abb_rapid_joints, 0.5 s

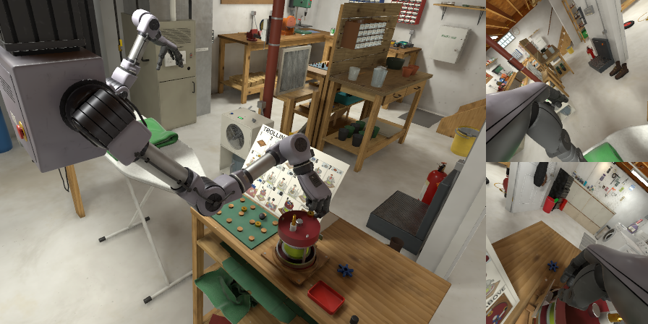R joints 34 11 73 -28 -101 76, 565 -469 166, 2 -1 -100, 2 -100 1, 11, tips 15 34 124, 22 59 125, 5 61 127, -11 40 66, -27 38 59. L joints 53 27 97 28 -112 3, 593 424 416, 0 0 -100, -100 0 0, 96, tips 15 12 123, 26 -105 124, 5 -106 125, -16 -106 122, -40 -102 103. Torso joints 804. Base. Camera -188 -869 805, 61 61 -51, 73 -68 7
T_ROB_R: MoveAbsJ [34.4,11.4,72.9,-28.2,-100.6,76.2], vmax, fine, tool0;
T_ROB_R: g_MoveTo 11.0;
T_ROB_R: Set_thumb [14.9,34.3,124.2];
T_ROB_R: Set_index [21.5,59.2,125.4];
T_ROB_R: Set_middle [5.0,61.4,126.8];
T_ROB_R: Set_ring [-11.3,39.9,66.1];
T_ROB_R: Set_little [-27.1,37.9,59.5];
T_ROB_L: MoveAbsJ [52.9,27.1,96.7,28.2,-111.9,3.3], vmax, fine, tool0;
T_ROB_L: g_MoveTo 96.0;
T_ROB_L: Set_thumb [15.0,12.0,123.1];
T_ROB_L: Set_index [25.9,-105.4,124.4];
T_ROB_L: Set_middle [5.0,-106.2,125.3];
T_ROB_L: Set_ring [-16.1,-106.4,121.7];
T_ROB_L: Set_little [-39.7,-102.0,103.2];
Set_torso [803.6];
Set_base [0.0,0.0,0.0];

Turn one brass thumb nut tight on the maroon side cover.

T_ROB_R: MoveAbsJ [35.1,11.2,71.0,-28.3,-99.9,76.7], vmax, fine, tool0;
T_ROB_R: g_MoveTo 11.1;
T_ROB_R: Set_thumb [15.2,34.5,123.9];
T_ROB_R: Set_index [21.4,59.3,125.4];
T_ROB_R: Set_middle [5.0,60.9,126.0];
T_ROB_R: Set_ring [-11.7,39.9,66.2];
T_ROB_R: Set_little [-27.5,37.8,59.6];
T_ROB_L: MoveAbsJ [52.8,27.2,96.9,28.3,-111.9,3.4], vmax, fine, tool0;
T_ROB_L: Set_thumb [15.0,11.9,123.1];
Set_base [0.2,-0.2,0.0];
